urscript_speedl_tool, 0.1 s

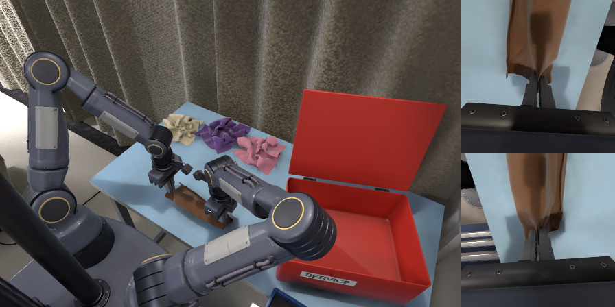R -26 803 500, 0 100 0, 54 0 84, 4. L -206 803 615, 0 100 0, -53 0 -85, 3. Base. Camera 868, 0 72 70, 100 0 0

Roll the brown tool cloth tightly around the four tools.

speedl(in_tool([0.000, 0.000, 0.000, 0.00, 0.00, 0.00]), a=5) # right
rq_move(251) # right
speedl(in_tool([0.003, 0.003, -0.006, 0.00, 0.00, 0.00]), a=5) # left
rq_move(253) # left
set_base([0.000, 0.000, 0.00])
